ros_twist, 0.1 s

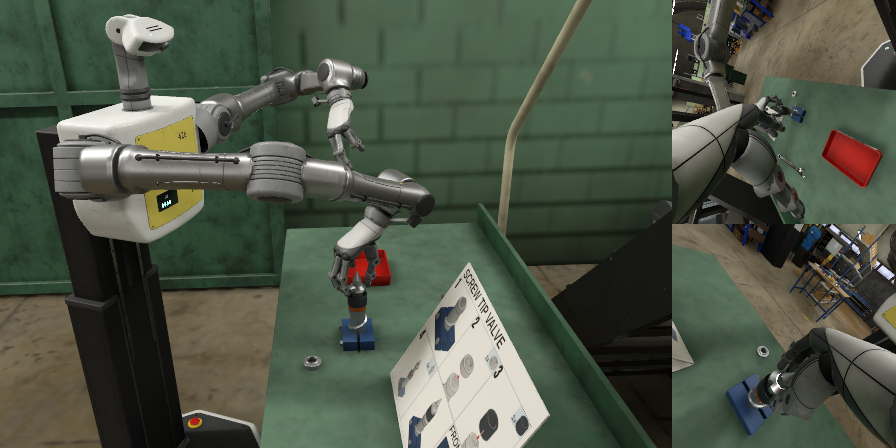R 565 16 144, 0 -1 -100, -67 -74 1, 41, tips 14 22 134, 25 79 136, 6 79 136, -11 44 70. L 448 349 336, 44 12 -89, -3 99 12, 104, tips 9 10 133, 26 -112 135, 6 -113 135, -11 -44 71. Base. Camera 915 -1043 784, -32 86 -40, 94 34 -2

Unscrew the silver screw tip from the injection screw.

right_twist: {linear: {x: -0.004, y: -0.001, z: -0.004}, angular: {x: 0.01, y: 0.01, z: -2.05}}
right_gripper: {position: 0.040}
right_thumb: {thumb_x: 0.000, thumb_y: 0.000, thumb_z: 0.000}
right_index: {index_x: 0.000, index_y: 0.000, index_z: 0.000}
right_middle: {middle_x: 0.000, middle_y: 0.000, middle_z: 0.000}
right_ring: {ring_x: 0.000, ring_y: 0.000, ring_z: 0.000}
left_twist: {linear: {x: 0.000, y: 0.000, z: 0.000}, angular: {x: 0.00, y: 0.00, z: 0.00}}
left_gripper: {position: 0.104}
left_thumb: {thumb_x: 0.000, thumb_y: 0.000, thumb_z: 0.000}
left_index: {index_x: 0.000, index_y: 0.000, index_z: 0.000}
left_middle: {middle_x: 0.000, middle_y: 0.000, middle_z: 0.000}
left_ring: {ring_x: 0.000, ring_y: 0.000, ring_z: 0.000}
cmd_vel: {linear: {x: 0.000, y: 0.000}, angular: {z: 0.00}}
